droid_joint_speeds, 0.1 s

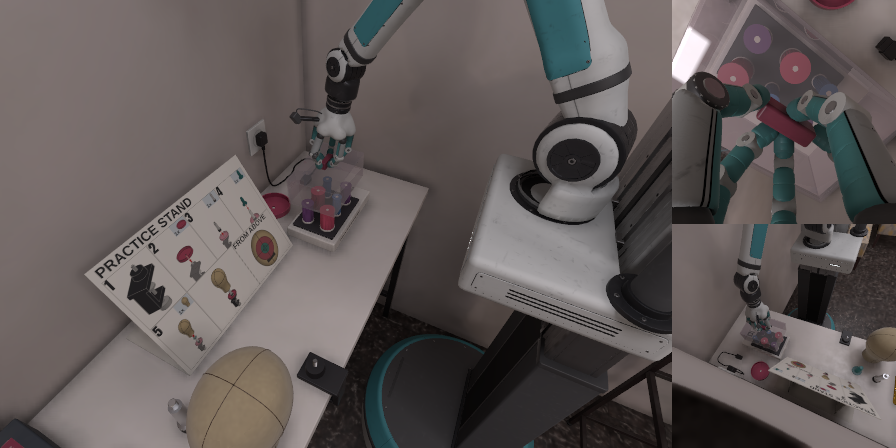R joints 14 28 114 10 32 85, 558 -103 229, 13 6 -99, -29 -95 -9, 34, tips 0 -32 146, 16 -5 146, 19 26 146, -7 10 145, -11 -3 146. Torso joints 836. Base. Camera 204 607 772, 30 -65 -70, -90 -44 3

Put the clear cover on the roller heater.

[0.02, 0.09, 0.02, 0.04, -0.11, -0.07, 0.88, 0.000, 0.000, 0.000, 0.000, 0.000, 0.000, 0.000, 0.000, 0.000, 0.000, 0.000, 0.000, 0.000, 0.000, 0.000, 0.000, 0.000, 0.000, 0.00]
